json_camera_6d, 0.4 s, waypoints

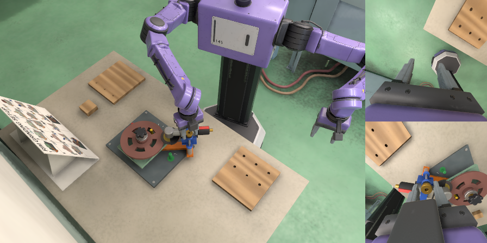R 25 42 1131, 4 57 82, -91 35 -20, 38. L 506 51 1086, 4 56 82, -91 -33 27, 59. Base. Camera 1965, -4 -57 -82
{"right": {"position": [0.025, 0.042, 1.131], "rotation": [0.404, 0.744, -0.533, -0.914, 0.354, -0.198], "gripper": 0.038}, "left": {"position": [0.506, 0.051, 1.086], "rotation": [-0.422, 0.757, -0.498, -0.906, -0.328, 0.269], "gripper": 0.059}, "base": [0.000, 0.000, 0.000]}

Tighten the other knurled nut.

{"right": {"position": [0.024, 0.042, 1.130], "rotation": [0.992, 0.078, -0.103, -0.122, 0.821, -0.558], "gripper": 0.038}, "left": {"position": [0.506, 0.051, 1.086], "rotation": [-0.422, 0.757, -0.498, -0.906, -0.327, 0.270], "gripper": 0.059}, "base": [0.000, 0.000, 0.000]}
